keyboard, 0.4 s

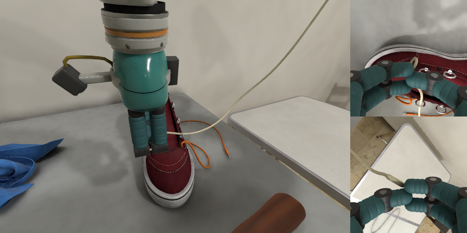R 295 -86 337, 13 87 48, 30 -50 81, 0, tips 0 -5 129, 12 3 130, -12 3 130. L -45 160 195, -6 99 16, -28 -17 94, 0, tips 0 6 130, 12 -3 131, -12 -3 132. Base. Head -12 30. Camera 1060, 0 50 86, 100 0 0

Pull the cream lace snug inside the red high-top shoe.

R> d24 r22 w7 L> d27 f12 s1
